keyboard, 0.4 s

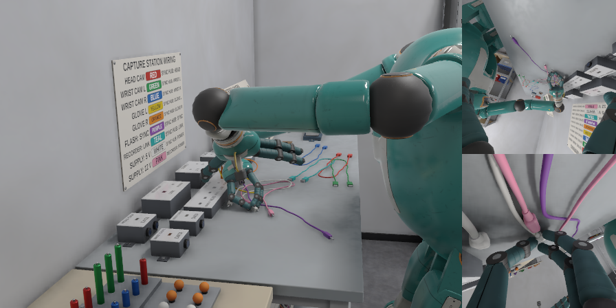R 40 457 1279, 31 67 -68, 94 -30 14, 2, tips 0 -10 145, 12 13 146, -12 4 146. L 37 277 981, 30 66 68, -95 26 17, 126, tips 0 102 126, 12 -102 129, -12 -102 128. Base. Camera 1275, -1 24 97, 100 3 0

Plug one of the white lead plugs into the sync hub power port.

R> r8 x2 thumb 0 17 -12 index 0 -17 -9 middle 0 -15 -9
